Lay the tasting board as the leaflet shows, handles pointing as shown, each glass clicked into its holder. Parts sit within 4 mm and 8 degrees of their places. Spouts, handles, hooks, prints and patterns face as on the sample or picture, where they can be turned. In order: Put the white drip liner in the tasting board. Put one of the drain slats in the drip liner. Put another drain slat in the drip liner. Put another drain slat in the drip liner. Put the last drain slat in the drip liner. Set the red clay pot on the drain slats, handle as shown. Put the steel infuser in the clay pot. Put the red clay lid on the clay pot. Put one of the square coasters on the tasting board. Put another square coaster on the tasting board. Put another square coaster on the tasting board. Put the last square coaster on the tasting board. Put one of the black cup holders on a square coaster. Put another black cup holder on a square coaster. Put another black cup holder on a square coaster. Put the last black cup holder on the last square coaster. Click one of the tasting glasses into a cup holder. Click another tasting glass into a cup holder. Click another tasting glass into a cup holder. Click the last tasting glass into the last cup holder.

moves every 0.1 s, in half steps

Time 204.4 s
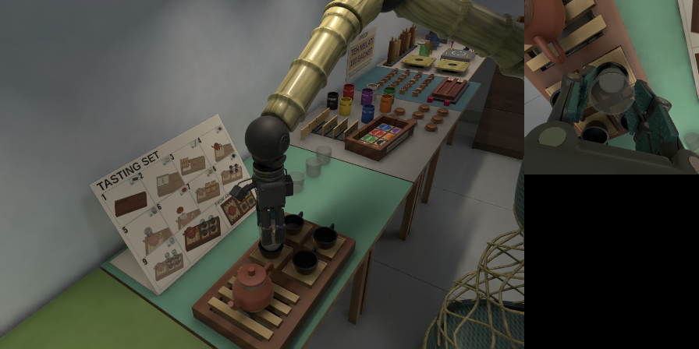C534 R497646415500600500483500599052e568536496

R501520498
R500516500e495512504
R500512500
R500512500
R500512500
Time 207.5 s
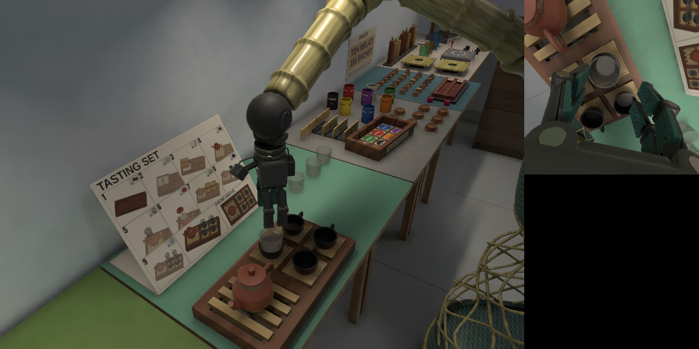C534 R498636419500600500483500599066e571530501

R526460596e538464584
R531494611e536480592
R530520615e533492593
R530532615e532500590
R530534615e533504586
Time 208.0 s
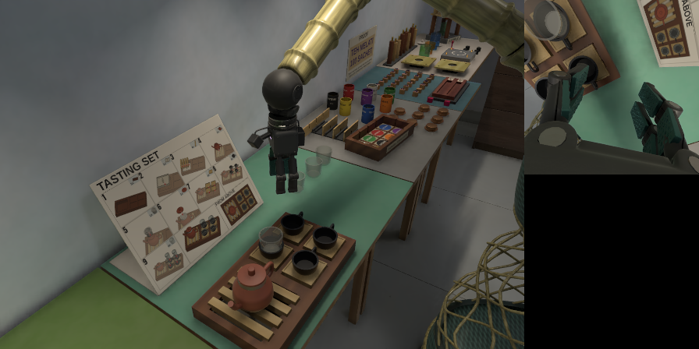C534 R506635451499600500483500599070e581525526

R532534613e536506585
R532536613e538508582
R531538611e537512579
R529538607e538514574
R527536598e536516566
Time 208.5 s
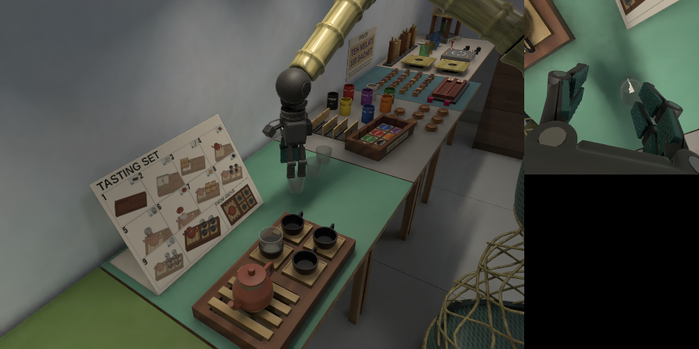C534 R513644478499600500483500599070e591527548

R523536582e528518552
R518536564e520518539
R509532537
R502526511
R500514500
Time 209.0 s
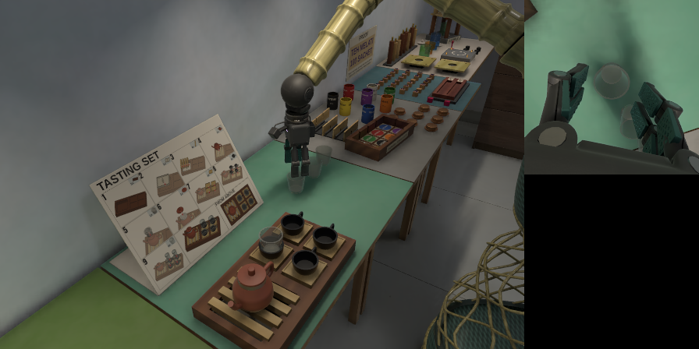C534 R517654492500600500483500599070e595531557

hold
hold
hold
R498518499
R498536499
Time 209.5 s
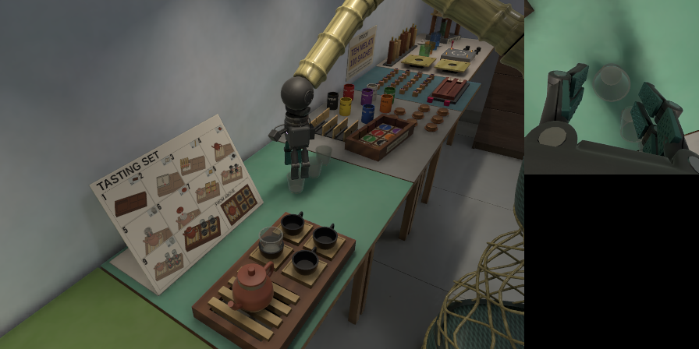C534 R517657492500600500483500599070e594532557

R498542499
R498536499e484522499
R501524498
R501510498500500500500
R501502498
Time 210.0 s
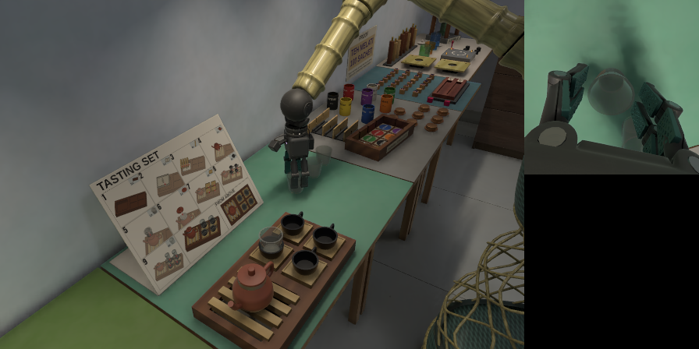C534 R517663492500600500483500599070e591536556

hold
R500500500500500500473
hold
hold
R501500498
hold
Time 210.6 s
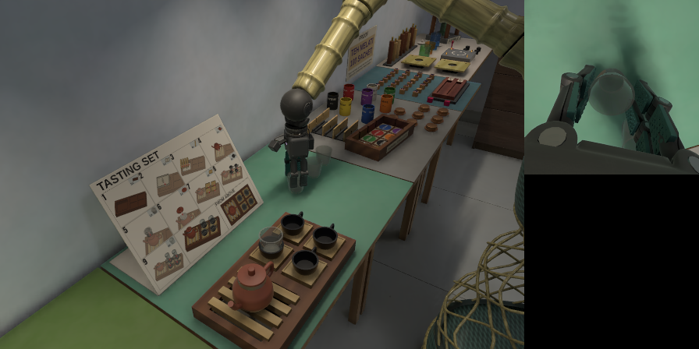C534 R517663492500600500483500599053e591536556

hold
hold
R500484500
R499466497
R500440486
R499424468e515466491
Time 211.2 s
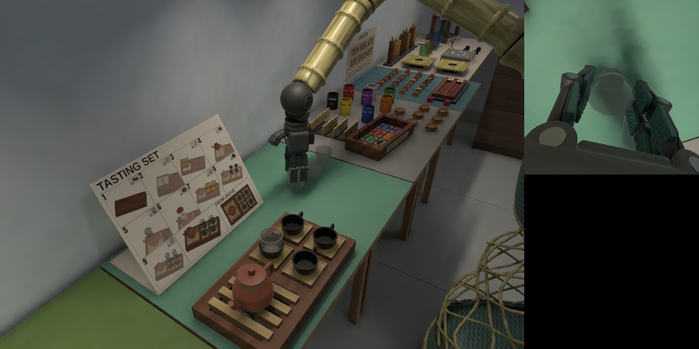C534 R517657491500600500483500599053e593532556

R500426438e501466472
R498438411e485466450
R497456391e471472431
R496472378e463482424
R496484374e459488416
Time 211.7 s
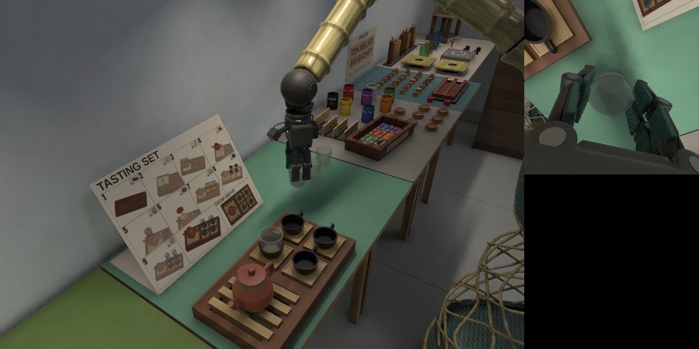C534 R516642467500600501483499599053e589524541

R498490375e460492415
R498492375e462496411
R496492374e463498410
R499492373e466500409
R498492375e470504407
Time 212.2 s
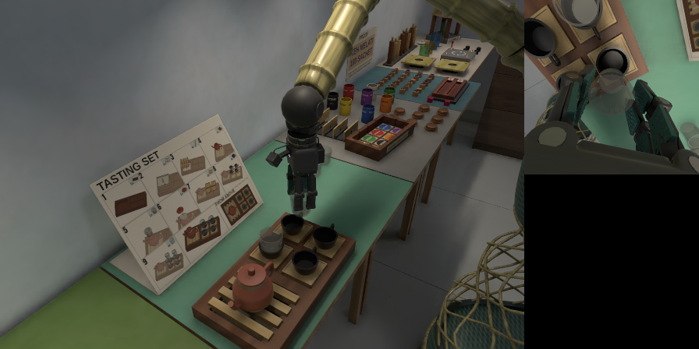C534 R516639433501600501483500599053e578523516

R497496379e473508409
R497498386e475510413
R498504403e481512426
R500510426e485514443
R499516457e490512465
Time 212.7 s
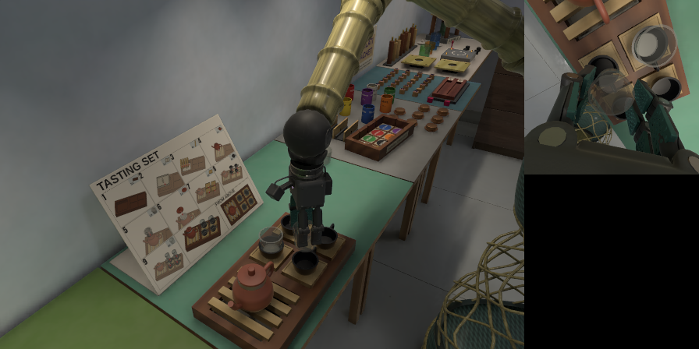C534 R516640405501600501483499599053e572526494

R499516483e493510486
R499514494
R500508500
hold
hold
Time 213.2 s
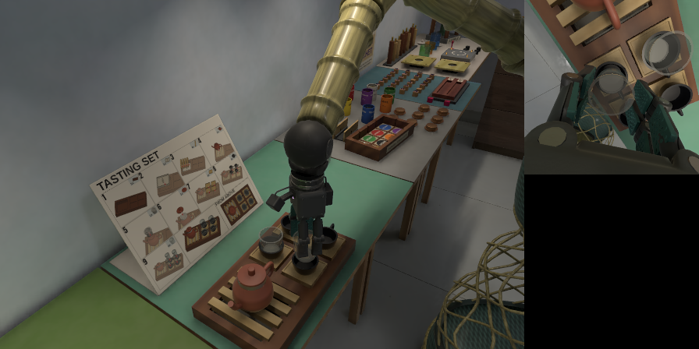C534 R515643402500600500483500599053e571528492

R500500500
hold
hold
R501504498
R501512498
R500520500
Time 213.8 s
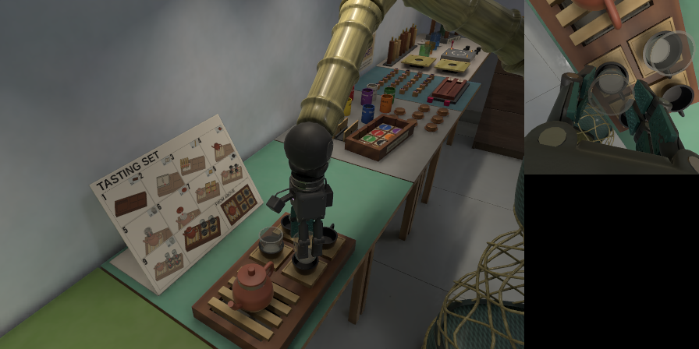C534 R515644402500600500483500599053e571528491

R500524500
R501524498
R501520498
R502516501
R502514501
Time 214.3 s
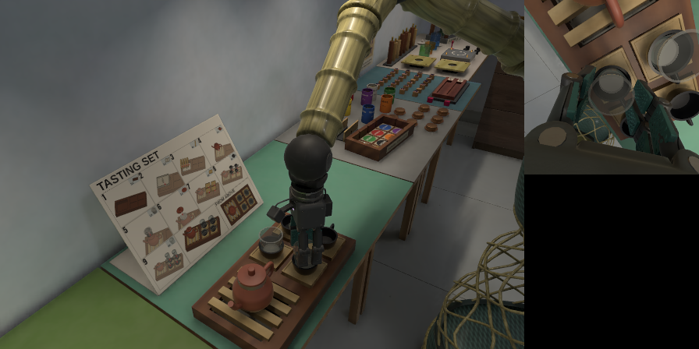C534 R516650402500600500483500599053e570531490

R500512500e494510501
R500512500e493512503
R500518500
R500524500
hold
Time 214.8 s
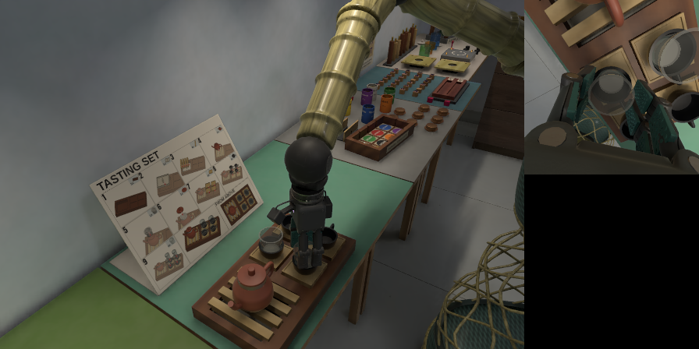C534 R515651402500600500483500599053e569532490

hold
R500512500
R500502500
R500494500
R500488500
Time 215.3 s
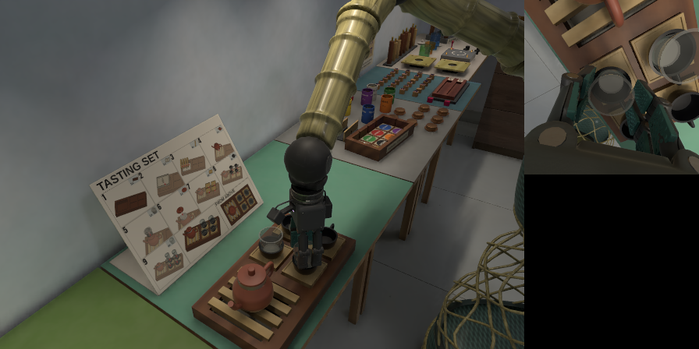C534 R515651402500600500483500599053e569532490

R500488500
hold
hold
R498502499
R498504499
R498506499
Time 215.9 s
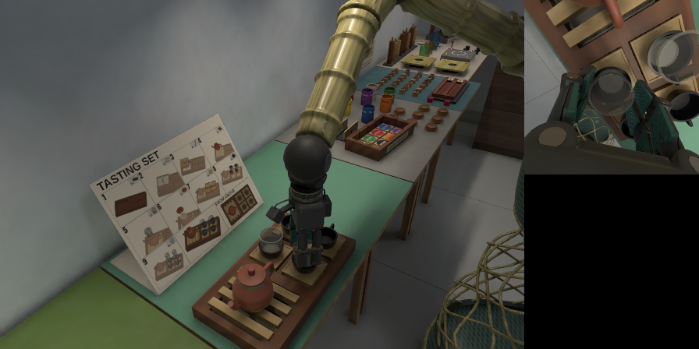C534 R515650402500600500483500599053e569531490

R500506500
R501504498
R501504498500500500514
hold
hold
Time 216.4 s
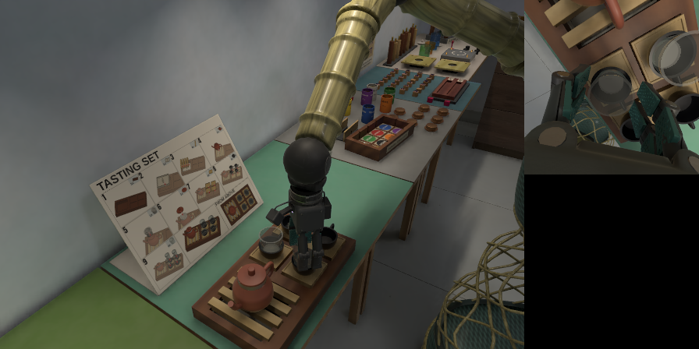C534 R515652402500600500483500599066e569532489

hold
hold
hold
R500484500
R502466501e510484511
R501438506e516474520
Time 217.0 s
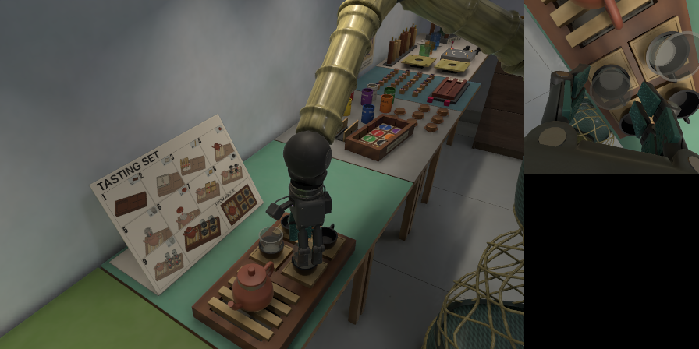C534 R515648402500600500483500599067e570530490

R502420516e524462530
R506414542500498500500e531454551
R513426572500496500504e536456573
R517456602500494500500e537468593
R519486617500494500500e535482601
